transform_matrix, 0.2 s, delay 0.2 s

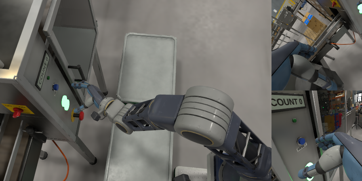R 795 -331 1195, 88 12 -45, 21 -96 16, 75, tips 13 -4 105, 19 86 105, 3 82 106, -10 83 103. L 565 5 1370, 0 0 -100, -100 0 0, 81, tips 13 10 103, 18 -89 104, 3 -89 105, -11 -90 102. Camera 553 -10 2005, 4 -42 -91, -99 -10 0
right matrix: 0.418 0.213 0.883 0.795 0.235 -0.964 0.122 -0.331 0.877 0.157 -0.453 1.195; gripper: 0.075; thumb: 0.013 -0.004 0.105; index: 0.019 0.086 0.105; middle: 0.003 0.082 0.106; ring: -0.010 0.083 0.103
left matrix: -0.001 -1.000 -0.002 0.565 -1.000 0.001 0.000 0.005 0.000 0.002 -1.000 1.370; gripper: 0.081; thumb: 0.013 0.010 0.103; index: 0.018 -0.089 0.104; middle: 0.003 -0.089 0.105; ring: -0.011 -0.090 0.102

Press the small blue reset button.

right matrix: 0.419 0.215 0.882 0.742 0.235 -0.964 0.124 -0.331 0.877 0.156 -0.454 1.195; gripper: 0.076; thumb: 0.013 -0.005 0.104; index: 0.018 0.083 0.105; middle: 0.003 0.083 0.106; ring: -0.010 0.084 0.102
left matrix: -0.001 -1.000 -0.001 0.565 -1.000 0.001 0.000 0.005 0.000 0.001 -1.000 1.370
